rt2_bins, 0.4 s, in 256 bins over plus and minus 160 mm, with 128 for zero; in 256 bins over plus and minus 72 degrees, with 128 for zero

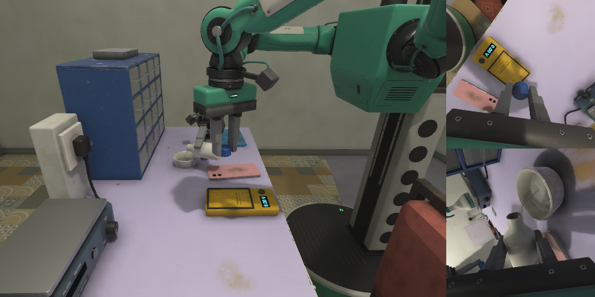R 642 209 62, 24 84 -49, -31 -41 -86, 45. L 589 420 168, -1 0 -100, 85 52 0, 27. Camera 618 888 375, -5 -91 -41, -100 4 3

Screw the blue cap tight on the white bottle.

0 128 128 128 129 128 128 174 128 127 128 128 128 128 216
